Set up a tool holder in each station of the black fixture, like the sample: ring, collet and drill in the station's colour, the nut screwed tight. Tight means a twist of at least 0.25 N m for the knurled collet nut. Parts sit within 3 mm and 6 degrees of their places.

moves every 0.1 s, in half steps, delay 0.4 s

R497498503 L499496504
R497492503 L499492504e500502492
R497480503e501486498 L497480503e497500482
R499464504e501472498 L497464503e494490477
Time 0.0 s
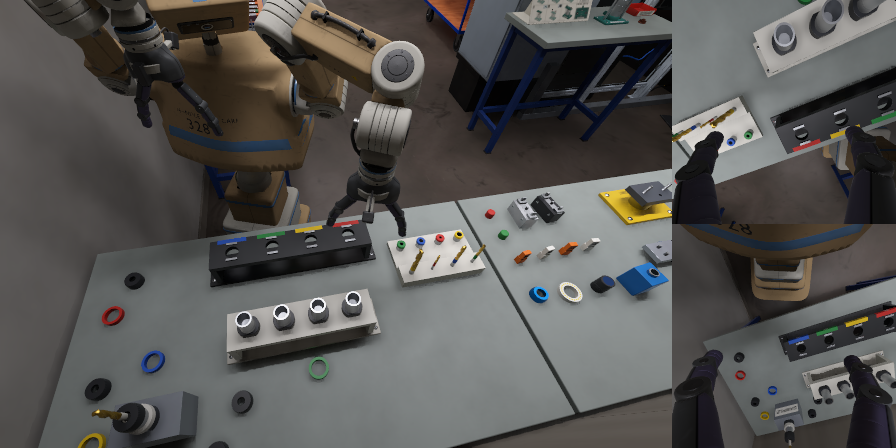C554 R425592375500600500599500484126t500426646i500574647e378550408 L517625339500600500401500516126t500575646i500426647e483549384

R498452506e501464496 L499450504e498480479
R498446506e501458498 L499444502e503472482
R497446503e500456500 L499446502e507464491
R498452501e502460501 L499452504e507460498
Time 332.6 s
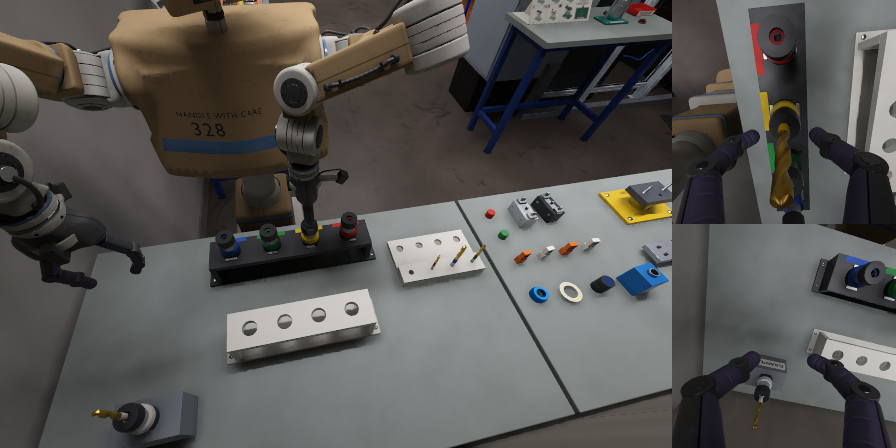C554 R410613304500600500592500539050t500466646i500533647e370535343 L486640356500600501516501401053t500535646i500466647e533545366

L507514504492500535500
L503524503496500522500
L499530502497502512500
L498530501499500504500t500495500i500505500
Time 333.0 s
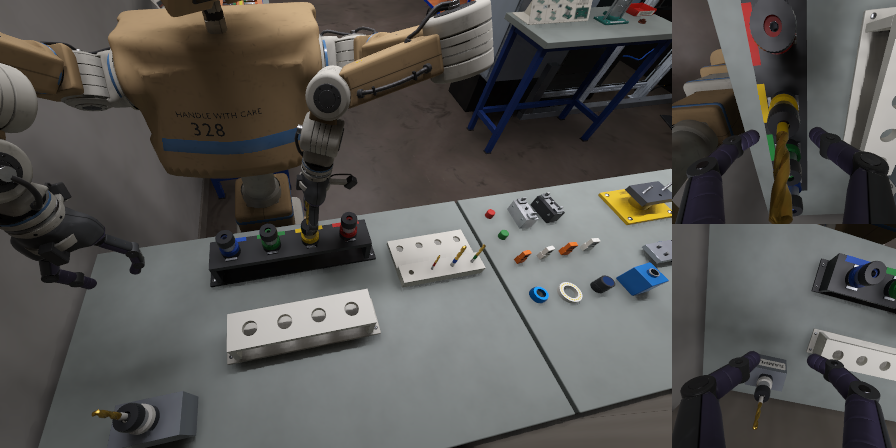C554 R410613304500600500592500539050t500466646i500533647e370535343 L486641355476597497514500401053t500535646i500466647e552552371

L497518503
Lt500495500i500505500
Lt500495500i500505500
L499498502t500495500i500505500
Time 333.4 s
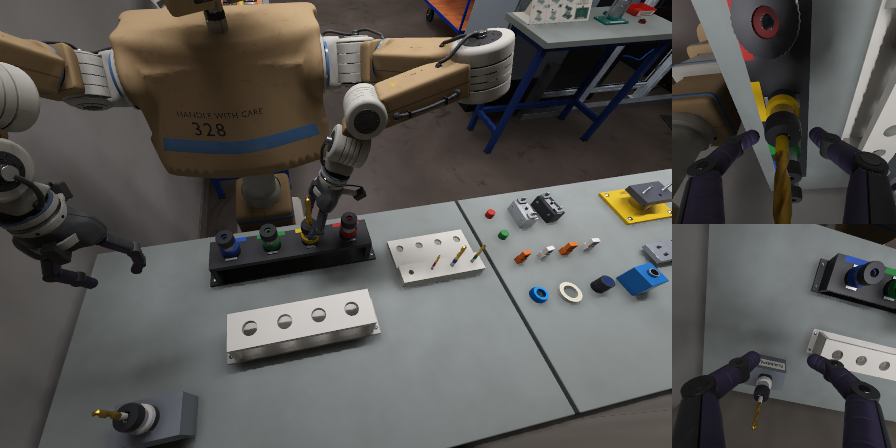C554 R411613304500600500592500539050t500466646i500533647e370535343 L487647355466594495514500401052t500535646i500466647e559561373

Lt500495500i500505500
Lt500495500i500501500
Lt500490497i500515496
Lt500480492i500530488
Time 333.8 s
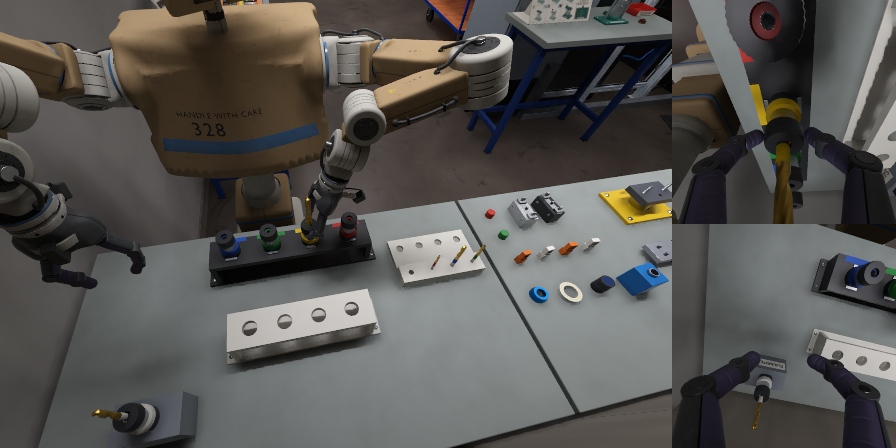C554 R411613304500600500592500539050t500466646i500533647e370535343 L487648356466594495514500401039t500528646i500472647e559562372

Lt500472487i500542479
L499496504500506500500t500473488i500541480
L499496502500528500500t500473488i500541480e494494498
L498496499500554500500
L498496499500566500500
L498496499500568500500
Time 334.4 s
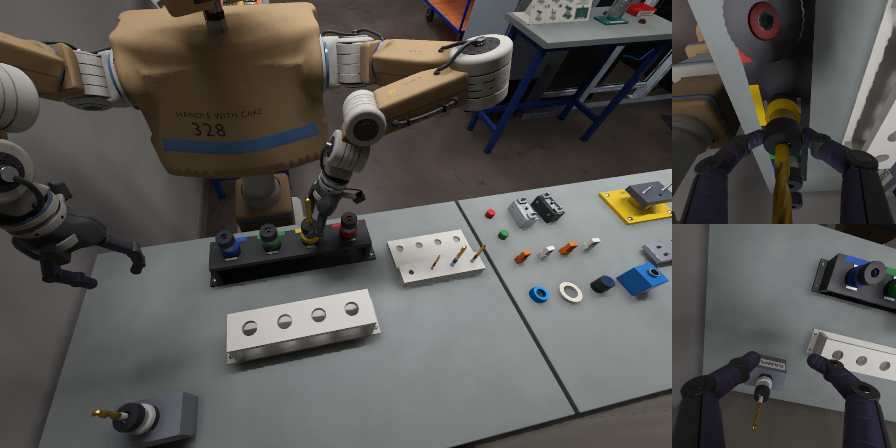C554 R411613304500600500592500539050t500466646i500533647e370535343 L487649355466594495514500401034t500524645i500474646e559562372

L498496499498568499500
L498496499498570499500
L498496499500568500500
L498496501500568500500e447480475
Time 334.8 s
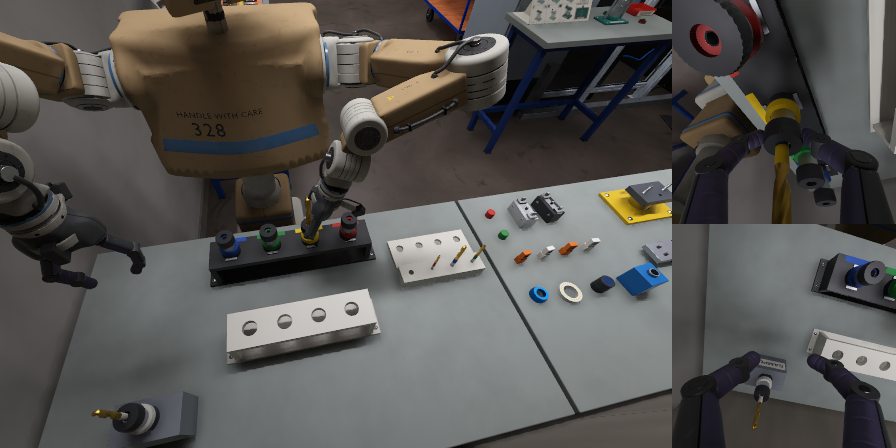C554 R411613304500600500592500539050t500466646i500533647e370535343 L487649355467594511470500405034t500525645i500474646e555561370

L498496501498568499500
L498496501498568499500
L498496501500568500500
L498496501500568500500
